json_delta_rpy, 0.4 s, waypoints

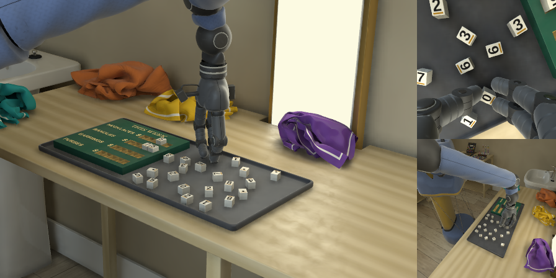R 640 -548 36, 1 -1 -100, 83 56 0, 12, tips 0 -17 177, 15 16 178, -15 19 179. Base. Camera -769 -947 629, 90 26 -36, 29 -96 2

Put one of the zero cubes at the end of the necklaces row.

{"arm": {"position": {"x": 2.4, "y": 7.6, "z": 25.4}, "rotation": {"roll": 0.1, "pitch": 0.0, "yaw": 9.2}, "grip": 0.00, "thumb": {"thumb_x": 0.0, "thumb_y": 1.9, "thumb_z": -1.2}, "index": {"index_x": 0.0, "index_y": -0.6, "index_z": 0.1}, "middle": {"middle_x": 0.0, "middle_y": -3.8, "middle_z": -1.0}}}
